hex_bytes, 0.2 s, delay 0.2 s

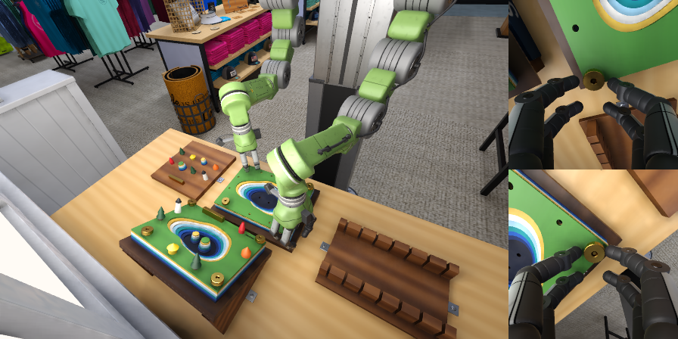R -67 556 578, 7 100 1, -18 0 98, 27, tips 18 -21 146, 18 22 147, -18 20 147, -18 -21 146. L 50 558 300, 4 100 -5, 78 0 63, 33, tips 17 24 147, 18 -25 147, -18 -21 147, -18 21 146. Base. Camera 622, -7 71 70, 100 10 0

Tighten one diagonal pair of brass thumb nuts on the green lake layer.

8028047FD8038077F7F148008A17B880070E78C8007077848008EE791800800800800800800DC280479B7E280084F7DF80085E7DA8007B87DA800800800
